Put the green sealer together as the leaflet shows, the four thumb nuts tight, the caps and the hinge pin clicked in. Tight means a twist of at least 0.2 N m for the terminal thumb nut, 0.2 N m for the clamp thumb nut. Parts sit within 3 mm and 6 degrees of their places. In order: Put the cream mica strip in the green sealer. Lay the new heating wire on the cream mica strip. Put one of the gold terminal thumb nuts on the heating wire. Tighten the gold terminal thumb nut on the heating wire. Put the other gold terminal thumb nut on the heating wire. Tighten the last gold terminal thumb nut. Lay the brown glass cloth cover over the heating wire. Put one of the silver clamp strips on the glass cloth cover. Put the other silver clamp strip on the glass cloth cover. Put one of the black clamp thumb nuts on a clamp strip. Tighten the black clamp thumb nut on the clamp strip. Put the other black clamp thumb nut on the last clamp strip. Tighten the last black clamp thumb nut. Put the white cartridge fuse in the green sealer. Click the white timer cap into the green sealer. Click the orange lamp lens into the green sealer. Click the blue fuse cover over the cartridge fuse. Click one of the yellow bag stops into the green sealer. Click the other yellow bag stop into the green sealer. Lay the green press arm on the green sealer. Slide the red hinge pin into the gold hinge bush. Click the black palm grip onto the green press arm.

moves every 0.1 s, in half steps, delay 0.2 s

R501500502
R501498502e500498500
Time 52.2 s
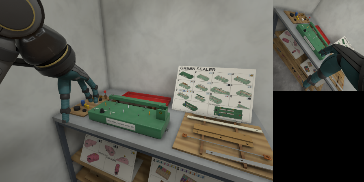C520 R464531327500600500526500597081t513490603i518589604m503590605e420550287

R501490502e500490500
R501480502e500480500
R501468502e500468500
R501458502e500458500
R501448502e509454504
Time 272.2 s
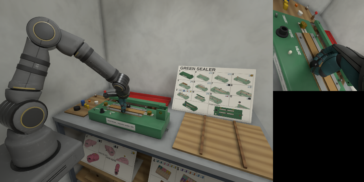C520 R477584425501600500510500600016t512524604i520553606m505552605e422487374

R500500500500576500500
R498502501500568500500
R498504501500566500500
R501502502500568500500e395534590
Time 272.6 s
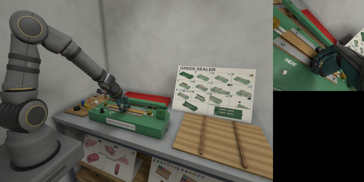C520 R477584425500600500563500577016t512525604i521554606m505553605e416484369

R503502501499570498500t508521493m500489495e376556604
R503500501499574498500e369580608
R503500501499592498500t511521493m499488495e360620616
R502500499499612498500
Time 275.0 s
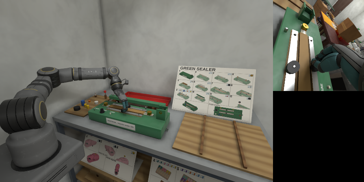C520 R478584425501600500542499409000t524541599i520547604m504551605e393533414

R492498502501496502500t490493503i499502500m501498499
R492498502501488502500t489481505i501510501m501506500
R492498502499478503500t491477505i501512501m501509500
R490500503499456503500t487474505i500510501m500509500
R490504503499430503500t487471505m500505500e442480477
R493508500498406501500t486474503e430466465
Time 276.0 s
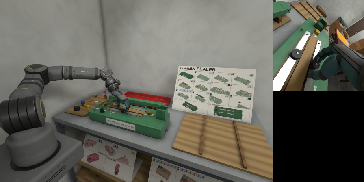C520 R476584426500600500580500440039t510509604i520560605m505561605e382527409

R501500497499390498500t502505500
R502498499499408498500
R501500502501440497500i501501500
hold
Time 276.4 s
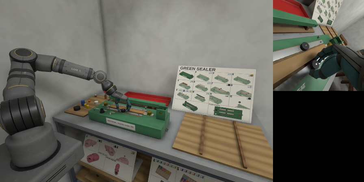C520 R476584425500600500600500499030t512517604i519559605m505560605e382508398

R501500502500492500500i501501500
hold
hold
Rt500502500i500498500m500498500
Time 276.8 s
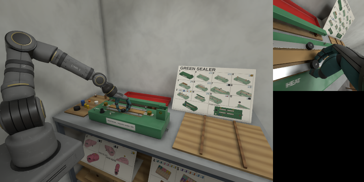C520 R476584425501600500597499525029t512518604i520560605m505560605e390497390

R502500499500502500500t500505500i500496500m500496500
R502500499500504500500
Rt500504500i500495500m500496500
R501500502500506500500t500499500i500495500m500496500
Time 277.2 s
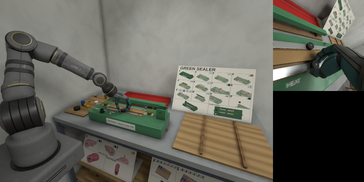C520 R477584425501600500597499524024t512521604i520558605m505557605e390497390

R501500502500510500500m500496500
R501500502500524500500i500495500m500501500
R500500500500540500500t501508498i499497499m500498499
R500500500501562502500t502517496i498494498m500494498
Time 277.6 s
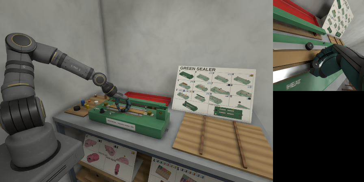C520 R477584426501600500598499520021t512521604i520554605m505554605e388498391

R502500499501582502500t502522493i498491496m500490496
R502500499500596500500t502513496i499493497m500493497
R501500497500602500500t504513496m499491496
R501500497499604498500t506515495i498493498m499490496
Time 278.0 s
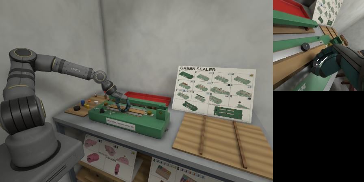C520 R476584426500600501599500485017t510525604i520552605m506555605e381511400

R501498495500598500500t509517495i497492498m499489496
R502498499500572500500t510518494i497490497
Rt511518494
Rt513518494
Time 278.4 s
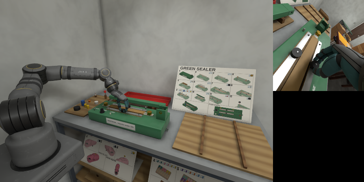C520 R476584425501600500575499434015t506525603i520552605m505554605e382528409

hold
Rt515518494
hold
Rt509509498i499495498m500496498
R501500502500498500500t499500500i500499500m500499500
R501500502500490500500t500499500i500501500m500501500e495502499
R501500502498480501500t500498500i499502500m500501500e487496494
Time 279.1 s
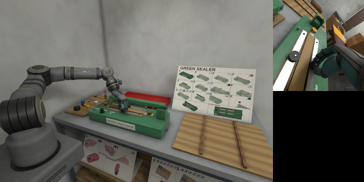C520 R476584425501600500568500427015t505526603i521552605m505553604e385530411

R501500502500458500500t501498500i499502500m500502500
R502500499500430500500t501497500i500503500m500502500
R502500499500406500500t505494501i500506500m500505500
R501500497500392500500t506496501i500505500m500505500e480400444
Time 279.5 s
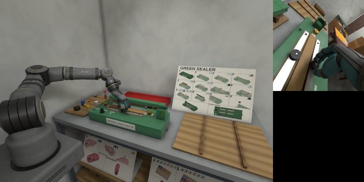C520 R477584426501600500575499434019t504524603i520555605m505556605e383529410

R501500497499408498500t506497501m500503500
R501500497499440498500t504499501
Rt503499501
hold
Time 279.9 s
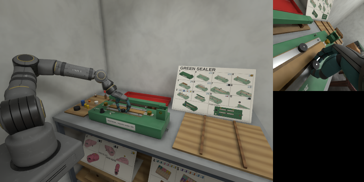C520 R477584425500600500598500483029t509519604i520560605m505561605e379515402

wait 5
R503500501i499500500
hold
hold
Rt501506500i500496500m500496500
R502502499500502500500
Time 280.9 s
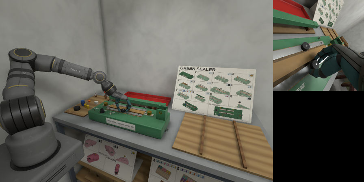C520 R477584426501600500600499494030t512518605i519560605m505561605e380511400

R502502499500504500500t500506500i501496500m500496500
Rt500500499i500495500m500496500
R503500501500506500500t500500499i500495500m500496500
R503502501499510503500i500495500m500496500
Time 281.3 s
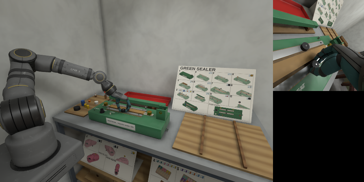C520 R477584425501600500600499493022t513522605i520557605m505556605e380512400

R503500501501524502500i500499500
R500500500501540502500t501509499i499497499m500498499
R500500500500572500500t502517496i499493498m500495498
R500500500500600500500t503522493i498490496m500492496
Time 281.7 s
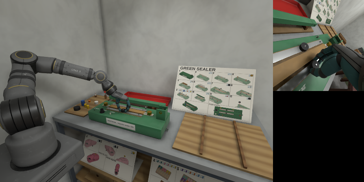C520 R477584425500600500599500485020t512521604i520554606m505553605e380514401

R503500501498622501500m500491496
R503500501500624500500t506521493i498489496m499489495
R503500498498592501500t510520493m499488495
R501498497t513520493
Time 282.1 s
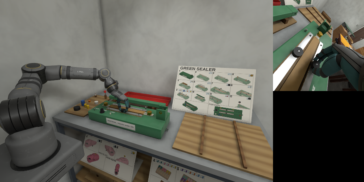C520 R477584426500600501577500436016t506525603i520552605m506555605e381527409

Ri499493498m499486494
hold
R498498497500502500500t512521493i498493498
hold
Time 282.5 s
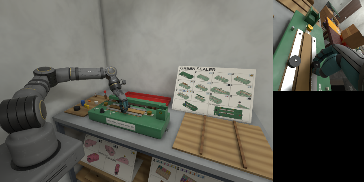C520 R477584426500600500554500416015t508525604i521550605m505555605e390532413

hold
Rt511520493i497491497
Rt506510497i498495498m500493497
Rt499500500i501500500m500499500
Rt500499500i500501500m500501500
Rt500499500i500502500m500502500
Rt501499500i499502500m500502500
Rt500498500i500503500m500503500
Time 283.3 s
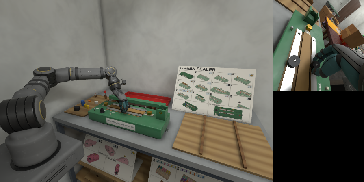C520 R477584426501600500553499415019t508523604i522552605m505556606e390532413

Rt502495500i500507500m500504500
R502500499t503495501i499508500m500503500
Rt503497501i498505500
Rt502499500
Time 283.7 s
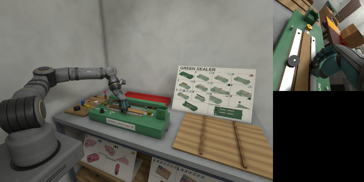C520 R477584425501600500553500415026t509520604i522557605m505560606e390532413

Rt502501500i499499500
hold
R502498499e498508501
R502496499
R500484500
R500468500
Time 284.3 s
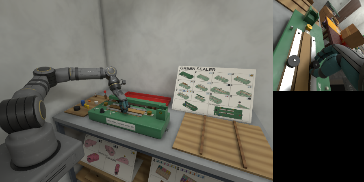C520 R477584425500600500553500415029t513519605i520560605m505560606e390533413

R500462500
R502472499
hold
hold
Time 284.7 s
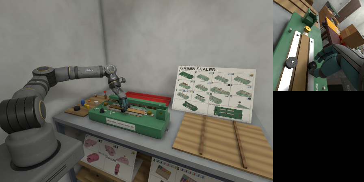C520 R477580425501600500553500415029t513519605i520560605m505560606e389532412

hold
R482500525500480500500t500503500i500497500m501497500
R463502551499458498500t500504499i500498500m500498499
R441502580499434498500t501511498i500495499m500494498
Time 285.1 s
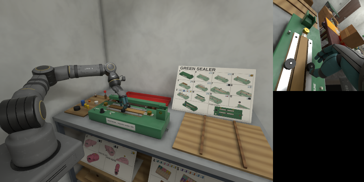C520 R477579425501600500553500415029t513519605i520560605m505560606e390531412

R431502594499422498500t500502500i500499500m500498500
R426502601501416497500t501508498i500496499m500496499e432490464
R424504605501414497500t499496501i500501501m500501501e439492465
R422504606501414497500
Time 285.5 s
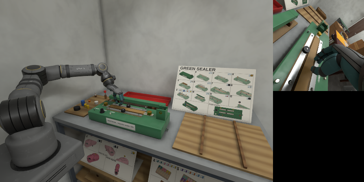C520 R468579438501600499580498440018t513525604i520556605m505556605e381530409

R422502606501414497500
R424502605501414497500
R424502605501412497500t500499500
R424502605501412497500
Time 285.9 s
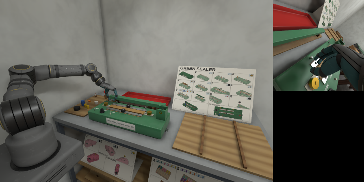C520 R455580456503600500599497484022t513523604i520557606m505557605e372528403

R424502605502412496500
R424502605503414498500
R424502605503414498500e525464499
R424502605502414499500e540464508
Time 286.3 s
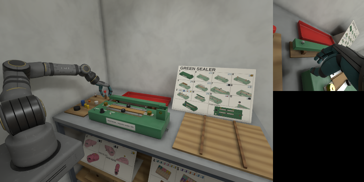C520 R442580473505600502594495534023t512522604i520557606m505557605e370523400

R425502604502412499500e554466516
R426502606504412500500
R426500606504412500500
R426500606504414500500
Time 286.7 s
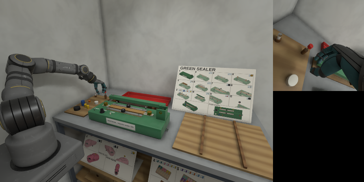C520 R429581491504600504566494574023t512522604i520557606m505557605e375517400

R428498605504416500500
R439504589505426501500
R454508570504442502500
R474506542504464502500
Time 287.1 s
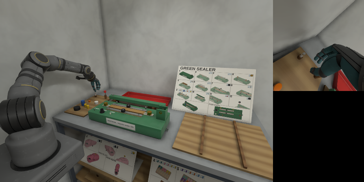C520 R416582508503600507524493597023t512522604i520557606m505557605e388516406

hold
hold
R503500501
hold
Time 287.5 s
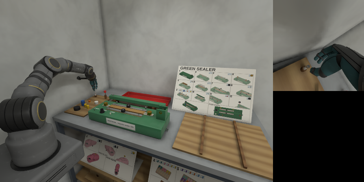C520 R411583516501600509503491600023t512522604i520557606m505557605e396521411

hold
R501520502
R500540504
R500554504
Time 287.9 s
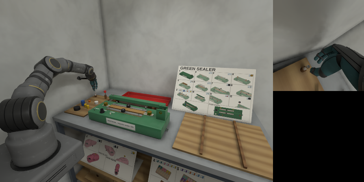C520 R411583516500600509503491600023t512522604i520557606m505557605e397521411

R502550503
R503532501
R502516499
hold
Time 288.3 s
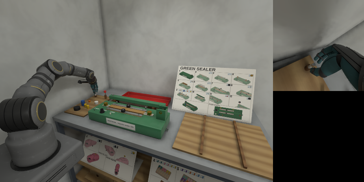C520 R411591517500600509503491600023t512522604i520557606m505557605e398525412

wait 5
R502496499
hold
hold
hold
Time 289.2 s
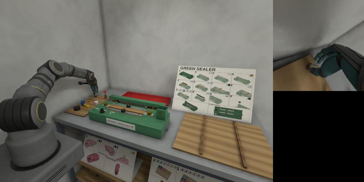C520 R411592517500600509503491600023t512522604i520557606m505557605e398526413

Rt500503500i500496500m500497500
Rt500505500i500493500m500495500
Rm500495500
Rt500504500i500493499m500495500
Rt500504500i500493499m500495500
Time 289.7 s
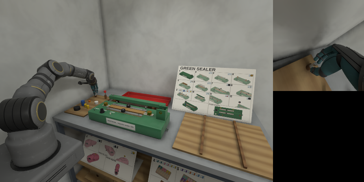C520 R411592517500600509503491600018t513524604i520554606m505555605e398526413

Rt500504500i500494500m500495500
Rt500504500i500495500m500495500
Rt500499500i500501500m500495500
Ri500501499m500495500
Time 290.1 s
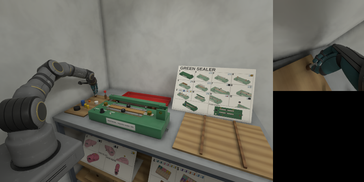C520 R411592517500600509503491600007t513528605i520547606m505549605e398526413

R502500499t501505499i499496499m500499499
Rt501509498i499493499m500499498
Rt501506499i499495499m500501499
R502494499i499495498m500499499
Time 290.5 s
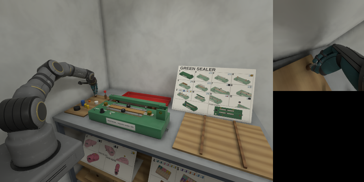C520 R411592517500600509503491600005t512528605i520546605m505544606e398526413

R502472499t501505499
R505448492t501505498
R516438465500494500500
R532444429500488500500e510404454
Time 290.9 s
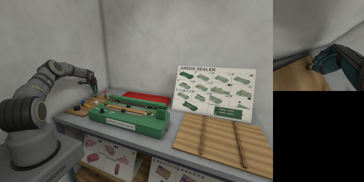C520 R411591517500600509503491600003t512530605i521545606m505544604e398525412

R544460396498480501500e527386437
R550472378498476501500t502506498i498495498e544386426
R552480370498474501500t502507498i498494498e555396422
R551480368500474500500t502508498
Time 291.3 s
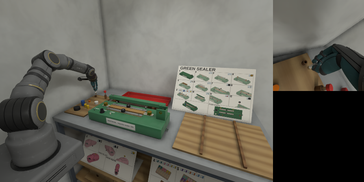C520 R415582508500600509498491600002t512530604i521545606m505544604e399512406

R553482367500474500500
R553482367500474500500
R555482368497474499500t503507498
R555482368497474499500
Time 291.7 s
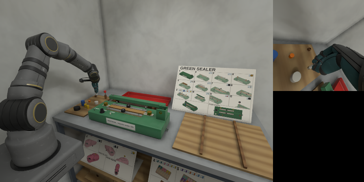C520 R423579487499600509484490598002t512531604i520545606m505544604e408496393

R554482369498474501500
R554482369498474501500
R554482369498474501500
R556482370498474501500
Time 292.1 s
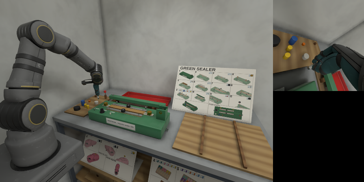C520 R432576465498600509470491595002t512531604i520545606m505544604e414488380

R556484370498474501500
R556484372498476501500i498493497
R546492390497480499500
R537498414497484499500
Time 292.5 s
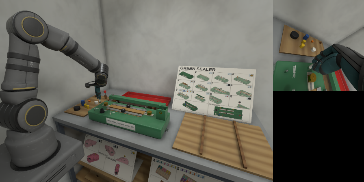C520 R440573444496600509457490590002t512531604i520545606m505544604e415484368

R523504449
R513504476498494501500
R505502492t502506498m500499500
Rt502505499i499494498m500500501
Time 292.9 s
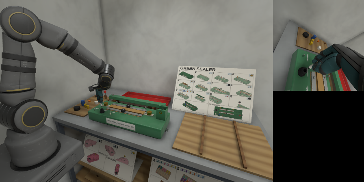C520 R446572428496600508448491585002t512531604i520545606m505544604e416483363

hold
hold
Ri498495498m500499499
hold
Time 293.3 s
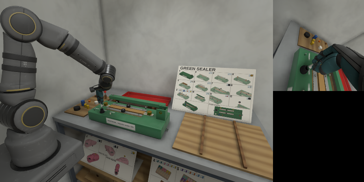C520 R447572427495600508447491584002t512530604i521544606m505545605e416483363

R501500502
hold
hold
R501504502494500501500
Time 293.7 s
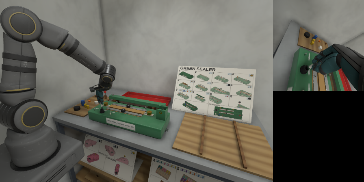C520 R447572427495600508447491584002t513530605i521545606m505544605e416483363

R500508504489500502500
R500510504
R499510503
R500510500
